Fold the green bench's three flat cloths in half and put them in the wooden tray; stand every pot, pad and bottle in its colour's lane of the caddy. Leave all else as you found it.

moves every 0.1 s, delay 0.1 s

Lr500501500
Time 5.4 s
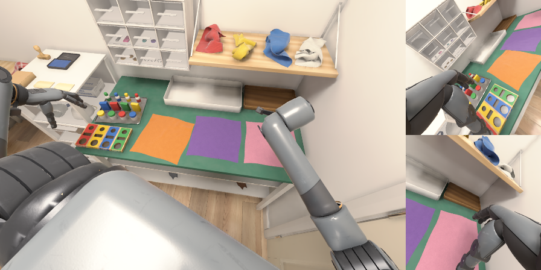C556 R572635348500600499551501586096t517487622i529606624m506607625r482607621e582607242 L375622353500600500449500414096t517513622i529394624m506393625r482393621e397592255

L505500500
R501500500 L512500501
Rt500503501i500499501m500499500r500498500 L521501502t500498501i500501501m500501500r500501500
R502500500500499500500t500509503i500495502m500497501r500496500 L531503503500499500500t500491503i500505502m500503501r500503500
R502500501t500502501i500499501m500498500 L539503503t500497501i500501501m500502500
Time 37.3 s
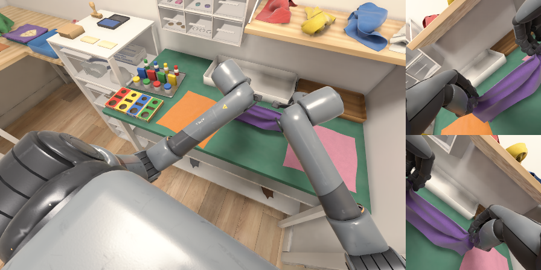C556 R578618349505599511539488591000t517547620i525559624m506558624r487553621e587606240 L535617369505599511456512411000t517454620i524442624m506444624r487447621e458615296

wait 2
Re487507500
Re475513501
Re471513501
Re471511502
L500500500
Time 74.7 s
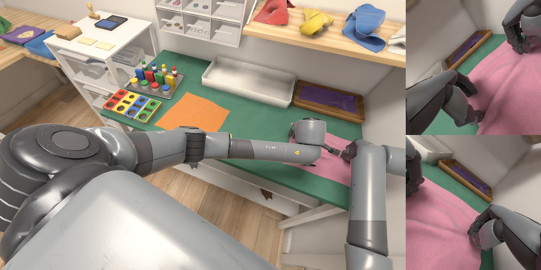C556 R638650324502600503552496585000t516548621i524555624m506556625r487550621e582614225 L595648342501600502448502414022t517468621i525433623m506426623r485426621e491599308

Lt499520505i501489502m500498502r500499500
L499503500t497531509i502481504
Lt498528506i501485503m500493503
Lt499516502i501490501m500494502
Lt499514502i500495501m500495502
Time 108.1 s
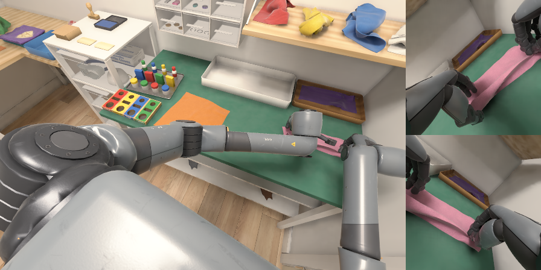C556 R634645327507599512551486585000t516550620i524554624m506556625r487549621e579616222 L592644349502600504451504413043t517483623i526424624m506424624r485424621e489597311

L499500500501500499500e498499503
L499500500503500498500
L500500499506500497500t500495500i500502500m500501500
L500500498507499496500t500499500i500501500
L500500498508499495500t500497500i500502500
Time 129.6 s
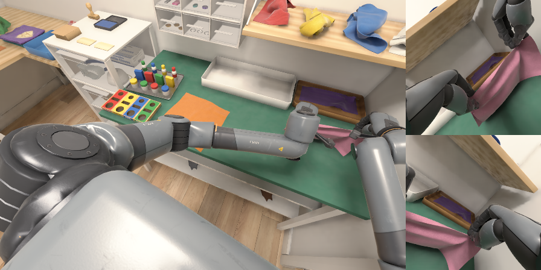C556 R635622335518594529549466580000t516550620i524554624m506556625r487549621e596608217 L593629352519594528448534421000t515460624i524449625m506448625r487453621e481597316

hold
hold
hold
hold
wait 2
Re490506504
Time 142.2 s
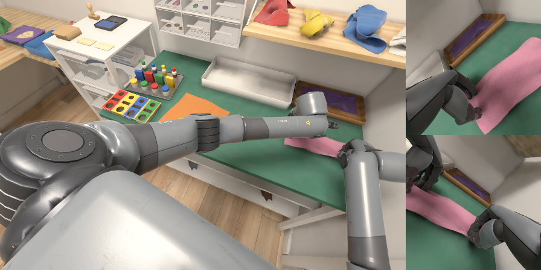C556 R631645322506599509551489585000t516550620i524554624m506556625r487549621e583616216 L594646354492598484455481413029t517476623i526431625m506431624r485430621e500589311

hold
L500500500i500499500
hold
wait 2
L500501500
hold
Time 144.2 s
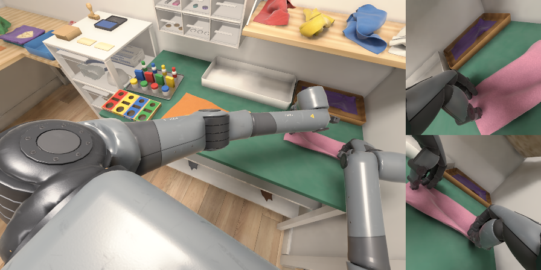C556 R630645322506599509551489585000t516550620i524554624m506556625r487549621e582616216 L596647360491598483455481413028t517476623i525432624m506431624r485430621e506583310

L503502508i501494501
L503501509i501493502m500499501
L503502509
L503503508
L503503507
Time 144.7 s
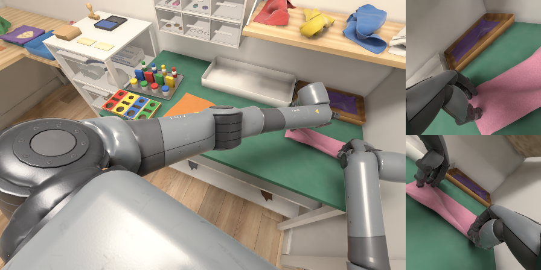C556 R631645322506599509551489585000t516550620i524554624m506556625r487549621e583616216 L598647364491598483454481413028t517476623i525433625m506431625r485430621e513577306

L507497505497498498500i501491501m500498500
Re500500500 L501501506500499500500e505486503
L497504505i500498500
L493505505503500502500i500502500m500501500
Li500505499m500501500
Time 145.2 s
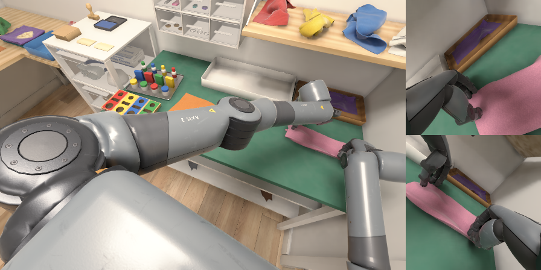C556 R631646322506599509551489585000t516550620i524554624m506556625r487549621e583616216 L599646366492598484455482413032t517476623i526426625m506429625r485430621e517571305

L499503500499500501500t500497500r500504500
Lt500492499i500506499m500502499r500505500
Lt501489498i499507499m500503499
L498502498t501492498m500503499
Lt500498500m500502500r500502500
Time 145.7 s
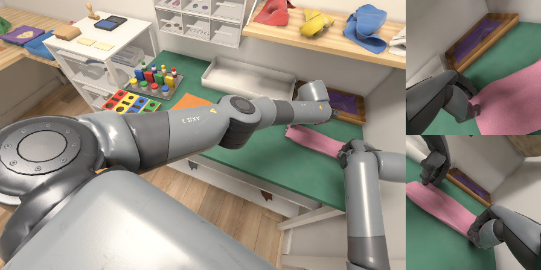C556 R630646322506599509551489585000t516550620i524554624m506556625r487549621e582616216 L598647366491598483455481413018t518467622i525434624m506433624r486435621e517571305

Lt500501501i500501500r500502500
Lt500503501i500499500r500502500
L500500500r500502500
Lr500502500
Lt499502501i500499501
L499501498e495504507
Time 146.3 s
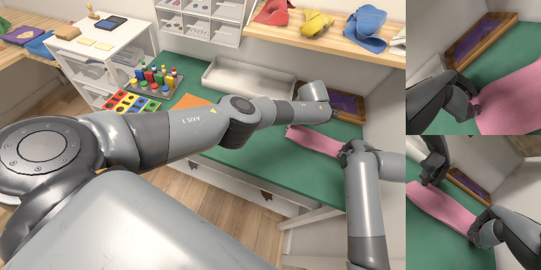C556 R630646322506599509551489585000t516550620i524554624m506556625r487549621e582616216 L598647366491598483455481413020t517470623i525434624m506434624r486438621e517571305

L499497497e484508517
L500488497502500499500m500501501r500501500e475509527
L499481497504500498500e471506529
L496482491505500497500r500500501
L494487484507501496500t500502500i500499500m500498500r500496500
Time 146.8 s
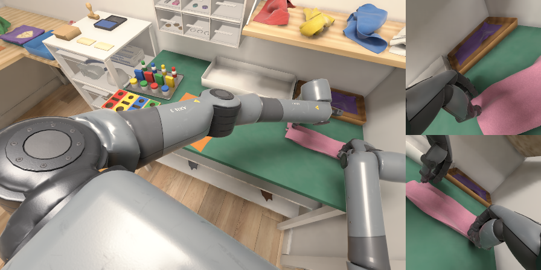C556 R630645322506599509551490585000t516550620i524554624m506556625r487549621e582616215 L598641364493599487455485412021t517471624i525433625m506434625r486439621e504575318

L493491478508502495500t500505500i500497500m500495500r499491500
L492494473508502495500t500506500i500496500m500495500r499491500
L492497473508502496500
L494501475506502497500
L495508480504502497500
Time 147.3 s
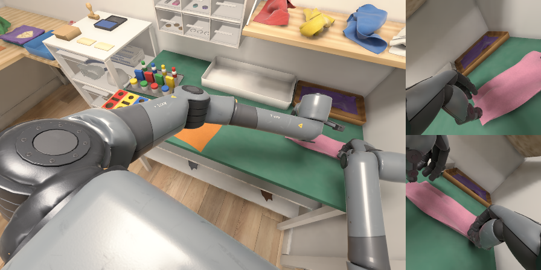C556 R631645322506599509551490585000t516550620i524554624m506556625r487549621e582616216 L594637352501600503452503412031t517477624i526429625m506429625r485429621e490581324

L496514484503502498500
L496516488502501499500e496506498
L498514492
L499509496
L500504498500501500500
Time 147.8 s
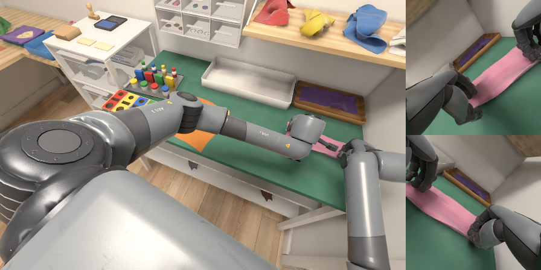C556 R630646322506599509551489585000t516550620i524554624m506556625r487549621e582616216 L593644345504600507450508414032t517477624i526429625m506429625r485429621e488585322

hold
hold
hold
L499502499
L498505498500499500500
L499505497
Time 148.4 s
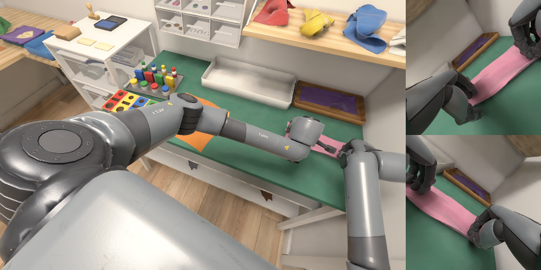C556 R630646322506599509551490585000t516550620i524554624m506556625r487549621e582616216 L592646345504600507450508414032t517477624i526429625m506429625r485429621e488586322

L499504498t500497500i500502500m500502500r500502500
L500502500t501494499i500503499m500502499r501506500
Lt500497500i500502500m500503500r500503500
L501500501t500496500i500502500m500501500r500505500
Lt501488497i499507499m500504499
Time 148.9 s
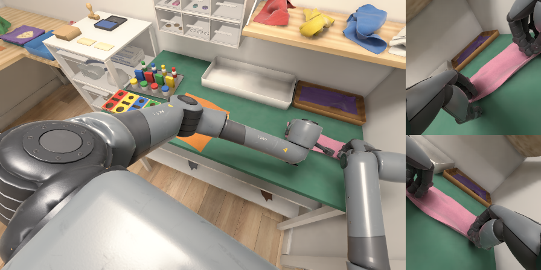C556 R630646322506599509551490585000t516550620i524554624m506556625r487549621e582616215 L592647344504600507450508414025t517473623i525432624m506432625r486433621e488586322

L501500501t500497500i500503500m500504500
Lt500498500i500504500m500505500r500504500
L500500501t499501502i500502501m500504501
L500500501t500499501i500504500m500505500r500505499
L500500502t500497500i500504500m500505500
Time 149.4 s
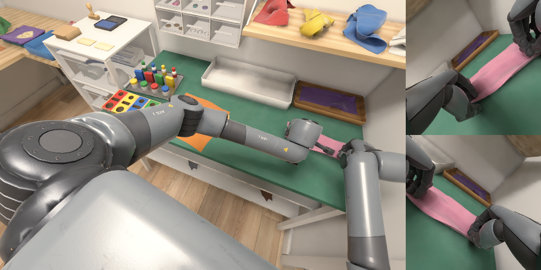C556 R630646322506599509551490585000t516550620i524554624m506556625r487549621e582616216 L593647345504600507450508414014t517468624i525437625m506438625r486439621e488586321

L501500501t500495498i500503499m500502499r500505500
L501500501t502484494i499509497m500504498
Lt500497500i500504500m500505500r500503500
Lt499502502i500501501m500503501r500506500
L500500500t499508502i500501501m500503501
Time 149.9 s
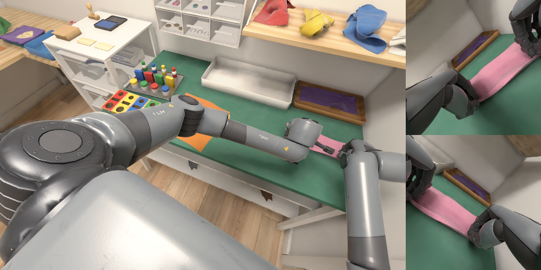C556 R630646322506599509551490585000t516550620i524554624m506556625r487549621e582616216 L593647345504600507450508414000t517460622i524444624m506444624r487445621e488586321

Li500503500m500505500r500505500
Li500504500m500505500r500504500
Li500504500m500505500
Li500504500m500504500
Li500505500
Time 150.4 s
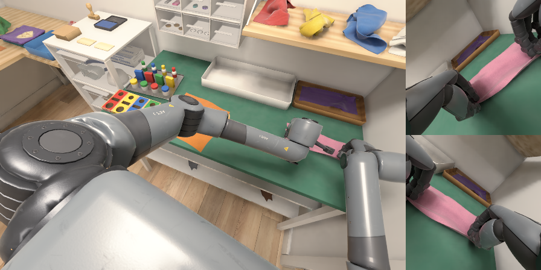C556 R630646322506599509551490585000t516550620i524554624m506556625r487549621e582616216 L593647346504600507450508414002t516467623i524448625m506450625r487452621e488586321

Lt501494499i500503499m500502499
Lt502480494i499510495m500506497
Lt504467486i499517491m500510494
Lt505462482i498520490m500512493
hold
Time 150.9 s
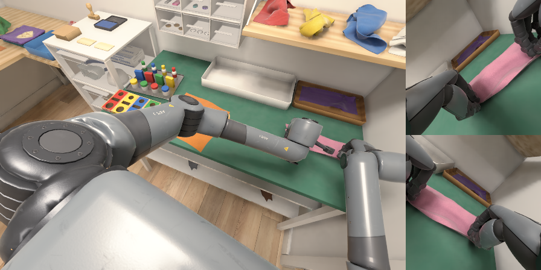C556 R630646322506599509551489585000t516550620i524554624m506556625r487549621e582616216 L593647345504600507450508414000t517465623i524450625m506452625r487452621e488586321

hold
R500498500 L500499500501500499500
R501497501 L500496500i498523488
R501495502501500500500 L499493500501501499500
R501493502501500499500 L499490500t506464482
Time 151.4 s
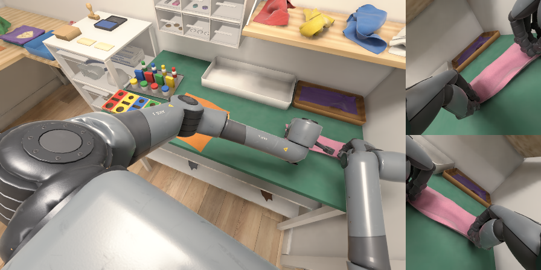C556 R631645322506599509551489585000t516550620i524554624m506556625r487549621e583616216 L593646345505600508450510414000t516464623i524449625m506452625r487452621e487586322

R501492503501500499500 L499488499502501499500
R502491503501500499500 L499487500
R502492503 L499488499502501499500i498524488
R501493502501500500500 L500490499
R501495502 L500493500
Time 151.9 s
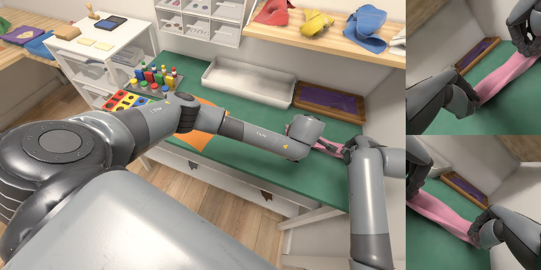C556 R632641324507599511551487585000t516550620i524554624m506556625r487549621e584615217 L593640345507599511449513415000t516463623i524449625m506452625r487452621e486584324

R501496501 L500495500501500500500
L499497500
hold
L500500500
hold
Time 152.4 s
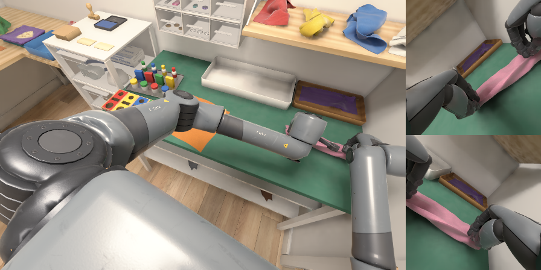C556 R632639324507599511551487585000t516550620i524554624m506556625r487549621e584615217 L592638345507599512449514415000t516463623i524449625m506452625r487452621e485584324

hold
hold
R500497502501500499500 L500497500501501499500e499496503
R501493503503501498500 L500493501502501498500
R501489504504501498500 L500489502503501498500
R502487505504500498500 L500486502504502497500
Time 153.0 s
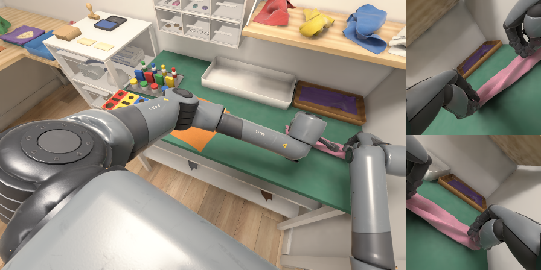C556 R632637325509599514551483584000t516550620i524554624m506556625r487549621e583615218 L593636345509599514448517416000t516463623i524449625m506452625r487452621e485583325

R502484507505500496500 L499483503505502496500
R502482507507501495500 L499482503506502496500
R500482506507501496500 L499482503506503496500
R500482505507501496500 L498482502507503495500
R500483505508501495500 L498482502507502495500
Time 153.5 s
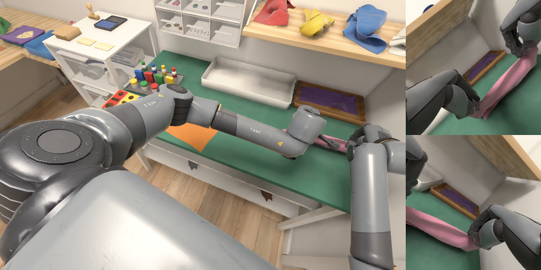C556 R633628329516596525551471581000t516550620i524554624m506556625r487549621e582615218 L593627347517596524446529421000t516463623i524449625m506452625r487452621e480581328

R499483504508501495500 L497483502507502495500e491495506
R499483503508501495500 L497482502508503494500e490494507
R498482503509501494500 L497483502508503494500
R497483503508501494500 L496484502508503494500
R497486503507501495500 L496486502507502494500
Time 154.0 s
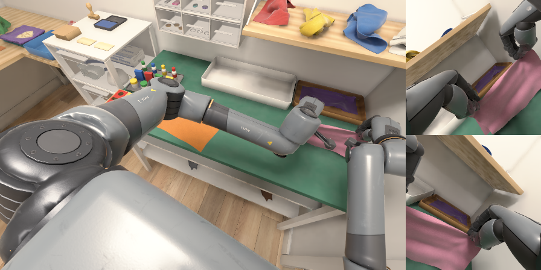C556 R633618332526588539548453574000t516550620i524554624m506556625r487549621e578617217 L591616348528589536446546429000t516463623i524449625m506452625r487452621e475579330

R498490502506501496500 L497490502505501495500
R498493501504501497500 L498493501504501497500
R499496500
R500499500501500500500
hold
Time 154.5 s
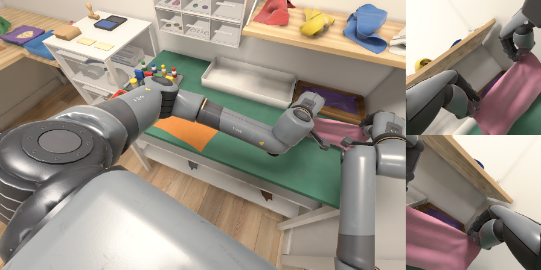C556 R632613333531584545546445570000t516550620i524554624m506556625r487549621e576618217 L590612349534584542448554434000t516463623i524449625m506452625r487452621e472579331

hold
hold
hold
hold
hold
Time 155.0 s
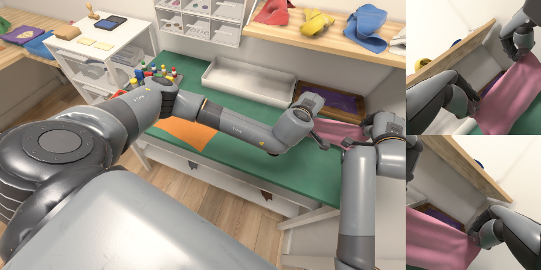C556 R632614333530583546546445569000t516550620i524554624m506556625r487549621e576618217 L590612349534584542448554434000t516463623i524449625m506452625r487452621e472579331

hold
hold
hold
hold
hold
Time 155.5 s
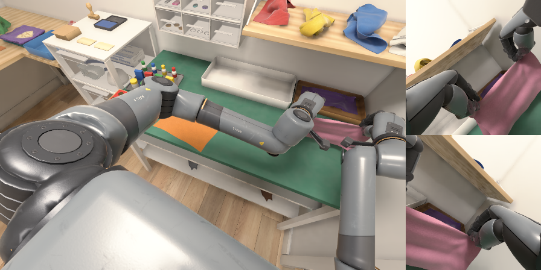C556 R632614333530584546546445569000t516550620i524554624m506556625r487549621e576618217 L590612349534584542448554434000t516463623i524449625m506452625r487452621e472579331

hold
hold
hold
hold
hold
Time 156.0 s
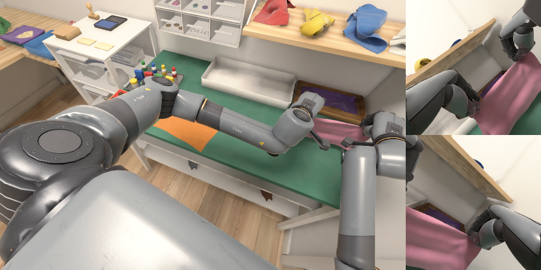C556 R632614333531584546546445569000t516550620i524554624m506556625r487549621e576618217 L590612349534584542448554434000t516463623i524449625m506452625r487452621e472579331

hold
hold
hold
R500500499 L500499499
R499500495497500502500 L499499495498500502500
R498500489494500504500 L498500490495499504500
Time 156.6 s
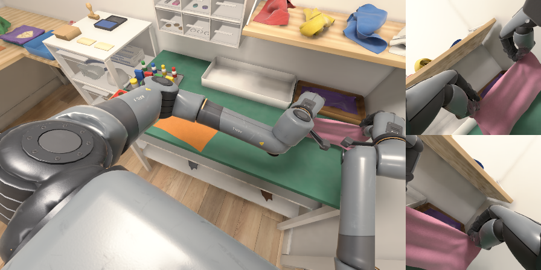C556 R632614332530584545547446570000t516550620i524554624m506556625r487549621e576618216 L590612349534584542448554434000t516463623i524449625m506452625r487452621e472579331

R496500484491499506500 L497501485492498506500
R495503479489498507500 L496502481490497508500e508496500
R495505479488498507500 L496504480489497509500
R497507482489499507500 L497506483490498508500
R499510489492499506500 L499509489493499506500
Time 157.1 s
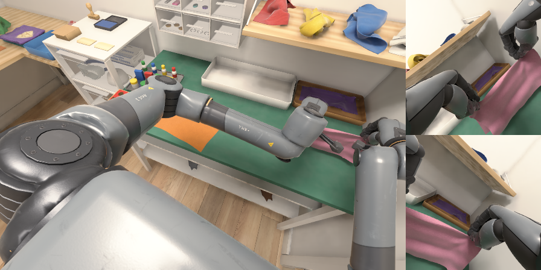C556 R629616322519594529550465579000t516550620i524554624m506556625r487549621e581616213 L588614340521594528445535424000t516463623i524449625m506452625r487452621e476579330

R500513495494500504500 L500513495495499505500
R502518499496500503500m500487494 L501519500496499503500
R502523502497500502500 L502523502497500502500
R503524503 L503524503
R503522505 L503522505e502504497
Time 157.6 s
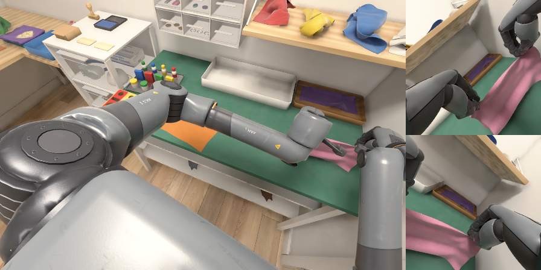C556 R630625320513597521552476582000t516550620i524554624m506556625r487549621e581616213 L589624338514597520444524421000t516463623i524449625m506452625r487452621e479582328

R505519509 L505519509
R507516513501500499500 L507516513501500499500
R508515517502500499500 L508515516502500498500
R509513520503500499500 L509513520502500498500
R510511521503500498500 L510511521502500498500
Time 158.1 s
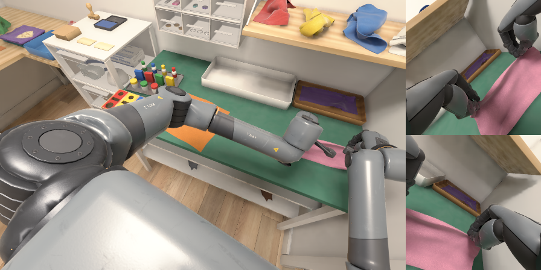C556 R633635327514597522552474582000t516550620i524554624m506556625r487549621e581616217 L592634345515596522444527422000t516463623i524449625m506452625r487452621e481584326

R511509521502500498500 L510510521502500498500
R510508520502500499500 L510508520502500499500e509497497
R509507520502500499500 L510507519502500499500e510496497
R509507520 L509507520502500498500e510499496
R510506520502500499500 L509506520e510500495
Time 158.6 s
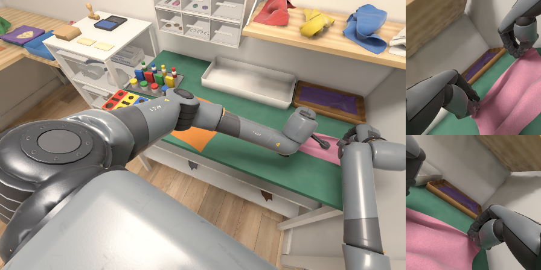C556 R639641339516595526551470581000t516550620i524554624m506556625r487549621e583613227 L598639356517595525445531423000t516463623i524449625m506452625r487452621e487583324

R510505520502500498500 L509505521501500499500e512499495
R510505520 L510505520501500499500e513499494
R509503520502500499500 L509504520502500499500e513499494
R508502518 L508502518e512498494
R506501513 L506501513501500499500e510498494
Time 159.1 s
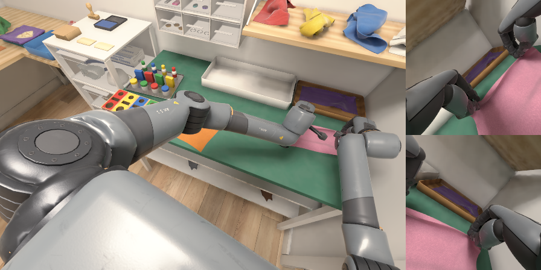C556 R644643350518594528550467580000t516550620i524554624m506556625r487549621e585608238 L603641368519594527445533423000t516463623i524449625m506452625r487452621e494582321

R504500509 L504500509
R502499504501500499500
hold
R500500500 L500500500
R500500500
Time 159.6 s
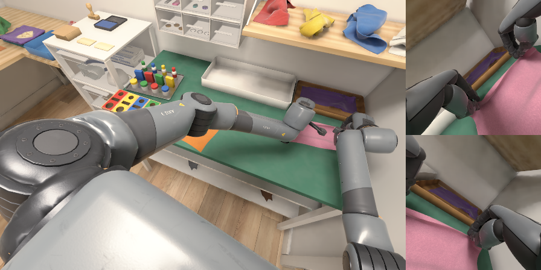C556 R646643354518594529550465580000t516550620i524554624m506556625r487549621e586606241 L605642371520594528445534424000t516463623i524449625m506452625r487452621e496582319

hold
hold
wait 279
R499500498 L498500499 B502500500
R497500496 L497500496 B504500500
R496500495 L496500495 B507500499
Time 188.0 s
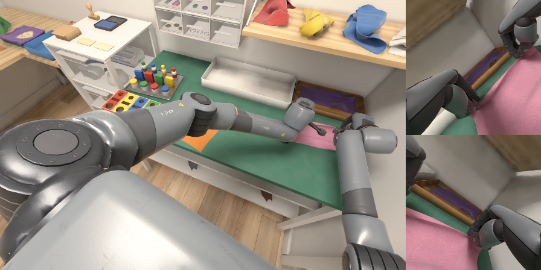C556 R645644353518594529550465580000t516550620i524554624m506556625r487549621e585607240 L604642370520594528445534424000t516463623i524449625m506452625r487452621e495582320

R495500494 L494500493 B509500499
R494501491 L494501491 B511500499
R493501489 L493501490 B513500499
R492499488 L492499489 B514500499
R492500488 L492500488 B515500499
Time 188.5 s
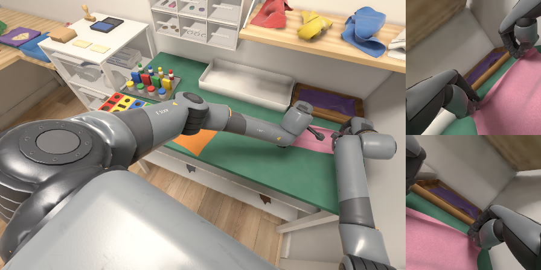C556 R641643347518594529550465579000t516550620i524554624m506556625r487549621e583611234 L601642365520594528445534424000t516463623i524449625m506452625r487452621e490584322

R492500488 L491500488 B515500499
R492500489 L492500488 B514500499
R492500490 L492500489500499500500e492500504 B513500499
R493500491 L492500490 B512500499
R494500492 L494499492 B510500499
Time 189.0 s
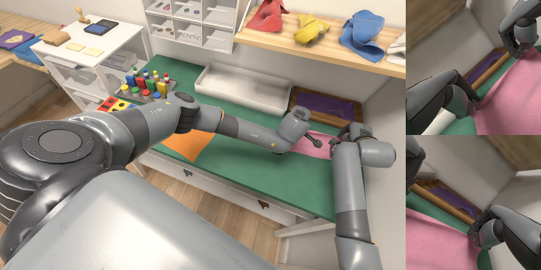C556 R637643341518594529550465579000t516550620i524554624m506556625r487549621e580614227 L596642359520594528446535423000t516463623i524449625m506452625r487452621e485585324

R495500494 L495500494 B508500499
R496500495 L496499496 B506500499
R497499498 L497500498
hold
hold
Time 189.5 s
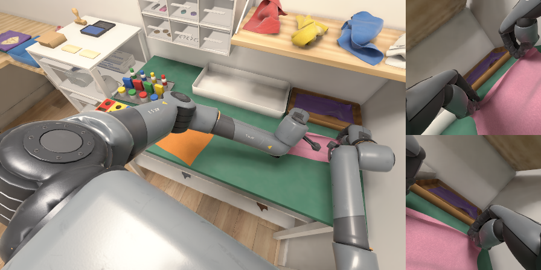C556 R635644339518594529550465580000t516550620i524554624m506556625r487549621e579615225 L594642357520594528446534423000t516463623i524449625m506452625r487452621e483586324

hold
hold
hold
hold
hold
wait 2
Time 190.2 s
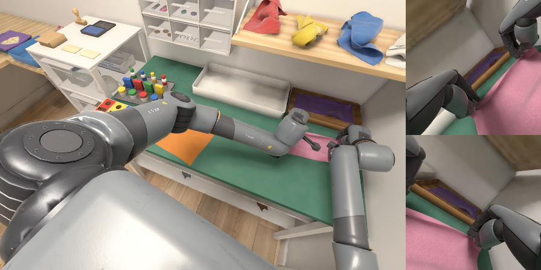C556 R635643340518594529550465580000t516550620i524554624m506556625r487549621e579615225 L594642357520594528446534423000t516463623i524449625m506452625r487452621e483586324

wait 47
L500501501
L500501501499501501500
L501502502497501502500
L502502503496501502500
L502503503496501503500
L502503503496501503500
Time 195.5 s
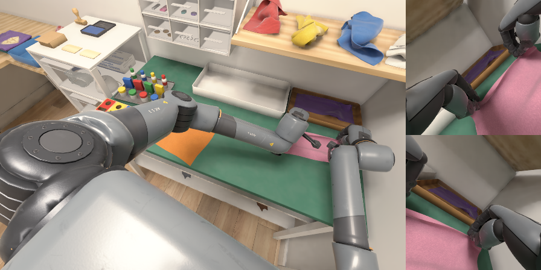C556 R635643340518594529550465580000t516550620i524554624m506556625r487549621e579615225 L595643358517596523444528422000t516463623i524449625m506452625r487452621e484585324

L502502502496501503500
L501502502496501503500
L501502502495500503500
L502501503495500504500m500512493
L502500502496500504500t504473488i499516492m500506495r500497500
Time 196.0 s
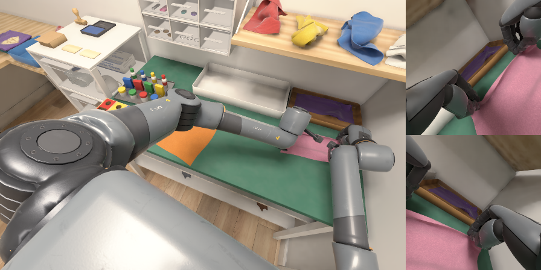C556 R636643340518594529550465580000t516550620i524554624m506556625r487549621e579615225 L596645359511598514442518421000t516463623i524449625m506452625r487452621e487583324

L502499501496500503500t502486496i500505497m500500498r500495500
L501499500496500503500t500502500i501492499m500489500r499490500
L501499498497500503500t500500501i500497500m500495500r500495500
L501500497497500502500t500507501i501492499m500491499r499492500
L500500498t500511501i501489500m500489500r499489500
